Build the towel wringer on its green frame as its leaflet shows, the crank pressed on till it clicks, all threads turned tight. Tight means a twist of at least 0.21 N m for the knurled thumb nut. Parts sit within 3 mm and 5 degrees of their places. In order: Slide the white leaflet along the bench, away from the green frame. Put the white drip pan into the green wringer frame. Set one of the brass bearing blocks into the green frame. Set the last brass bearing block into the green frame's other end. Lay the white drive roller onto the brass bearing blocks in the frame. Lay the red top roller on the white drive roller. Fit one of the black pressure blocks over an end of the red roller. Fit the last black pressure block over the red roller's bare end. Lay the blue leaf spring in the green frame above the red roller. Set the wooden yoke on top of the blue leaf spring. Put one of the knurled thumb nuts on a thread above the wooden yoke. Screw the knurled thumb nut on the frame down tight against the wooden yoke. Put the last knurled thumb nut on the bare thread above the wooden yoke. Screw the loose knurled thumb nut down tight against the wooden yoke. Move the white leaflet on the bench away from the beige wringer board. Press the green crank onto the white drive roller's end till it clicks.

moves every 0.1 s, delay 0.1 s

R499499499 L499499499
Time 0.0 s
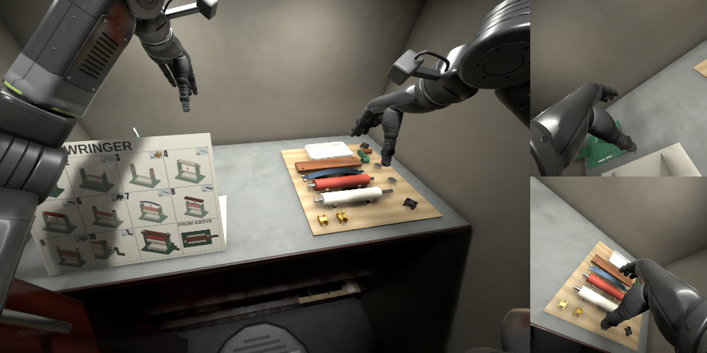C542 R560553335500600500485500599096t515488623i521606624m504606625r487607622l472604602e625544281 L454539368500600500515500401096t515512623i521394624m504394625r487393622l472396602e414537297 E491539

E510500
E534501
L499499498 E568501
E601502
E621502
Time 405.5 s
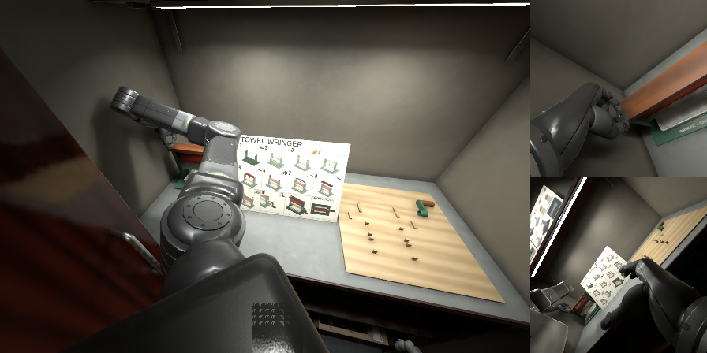C541 R549601248433494574574497567096t515488623i521606624m504606625r487607622l472604602e505624150 L405593412491600502483501401013t518473625i516435626m506455563r490458556l478458551e471564363 E563541

Lt499502500i500498500
Lt499502500i500498500
Lt499505500i500495500m500500502r500501501l500501501
Lt499503500m500501506r501503503
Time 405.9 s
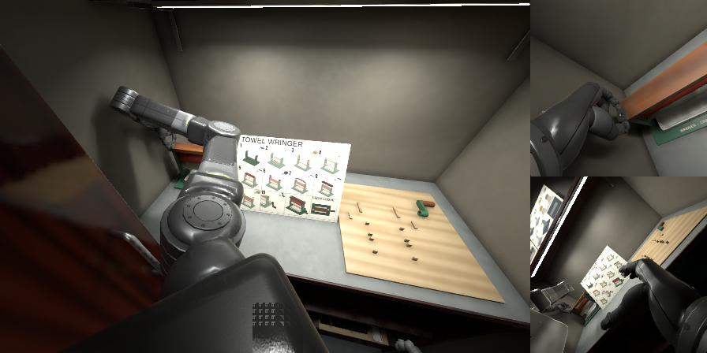C541 R550601248433494574574497567096t515488623i521606624m504606625r487607622l472604602e505625150 L404593411492600502483500401017t517476625i516432626m506455563r490458556l478458551e471563362 E563541

Lt498502500i499498500m500502507r500502506l500502503
Lm500501507l501502506
L502499500500497500500t499500500m500500506l501501504
L502499500502480500500m500499503r500500502l500500503
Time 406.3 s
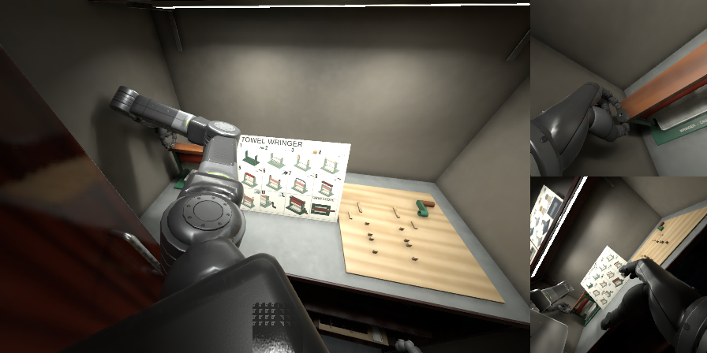C541 R550601248433494574574497567096t515488623i521606624m504606625r487607622l472604602e505625150 L405593411492600502484500401020t515478625i515429626m506457572r490460562l478460557e471564363 E563541

L502499500503461499500m500500502r500500502l500500502
L504499500504450499500m500500501
L503498500504447500500r500500502
L502498500504447500500r500500502l501500501
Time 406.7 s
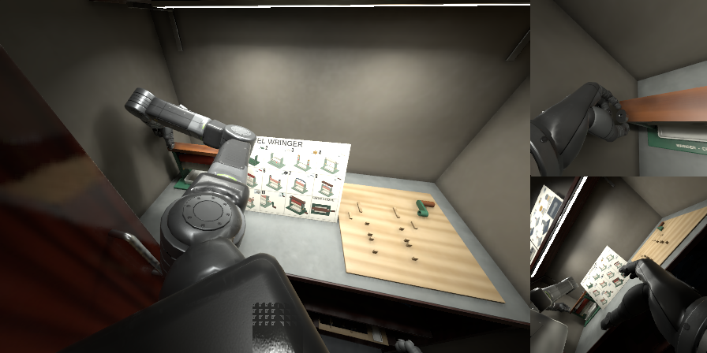C541 R550601248433494574574497567096t515488623i521606624m504606625r487607622l472604602e505625150 L405593412492600501543504410020t515478625i515429626m506457573r490460564l478460558e486568362 E563541

L501498500505447500500m500500501
L500499500505447500500
L501499500504448500500
L501498500504447500500l500501500
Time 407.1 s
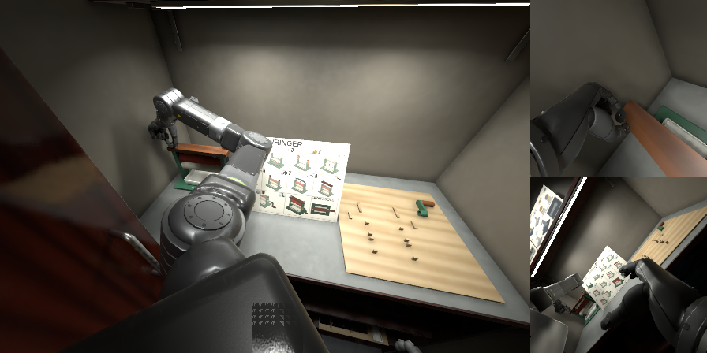C541 R549601248433494574574497567096t515488623i521606624m504606625r487607622l472604602e505624150 L405594412493600502591508460020t515478625i515429626m507457574r490460566l479460559e493571361 E563541

L502498500504447500500
L501498500504447500500
L500498499504448499500
L500498499504452499500
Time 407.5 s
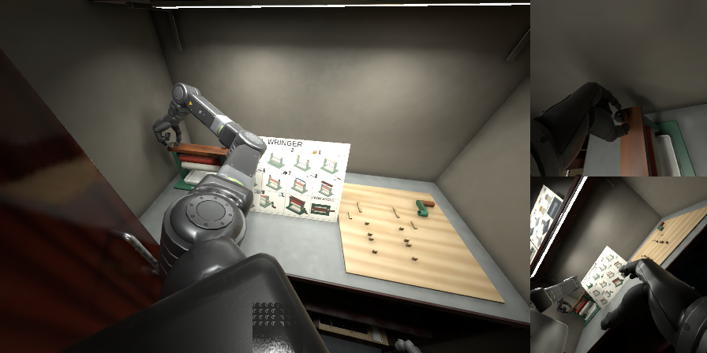C541 R549601248433494574574497567096t515488623i521606624m504606625r487607622l472604602e504624150 L405593412492600502595507531020t515478625i515429626m507457574r490460566l478461559e484569362 E563541

L501498499504457499500
L502498499503465499500
L502499498502480499500
hold
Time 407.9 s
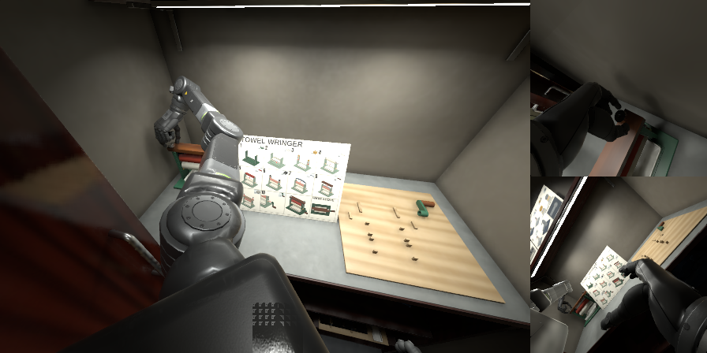C541 R550601248433494574574497567096t515488623i521606624m504606625r487607622l472604602e505624149 L405593412491600502570505571020t515478625i515429626m507457574r490460566l478461559e469560362 E563541

hold
L502498499500500500500
hold
L501499499
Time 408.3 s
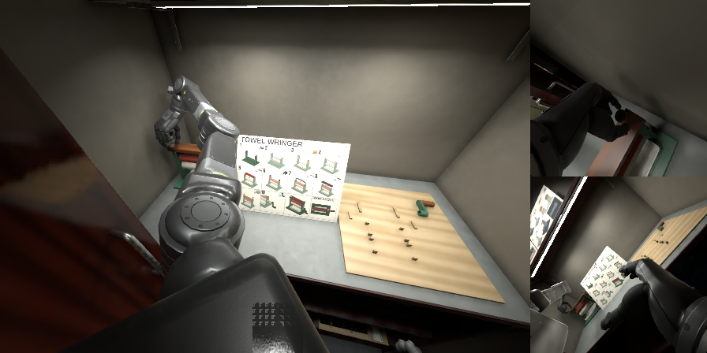C541 R550601248433494574574497567096t515488623i521606624m504606625r487607622l472604602e505625150 L405593412491600502570505571020t515478625i515429626m507457574r490460566l478461559e469560362 E563541

Lt500498500i500504500
Lt500495500i500507500
Lt500495500i500507500
Lt499495500i500507500
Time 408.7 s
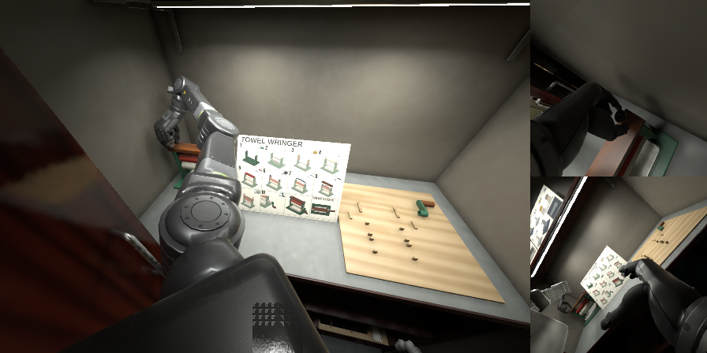C541 R550601248433494574574497567096t515488623i521606624m504606625r487607622l472604602e505624150 L405593412492600502570505571014t516474625i515434626m507457574r490460566l478461559e469560363 E563541

Lt499495500i500502499
Lt500496499i501508498
Lt501491497i502513496m500500497r500499498l501499498
Lt501486496i503518495r500500497
L502498499500501500500m500500497l501499497
L502498500499512500500m500500497r500500497
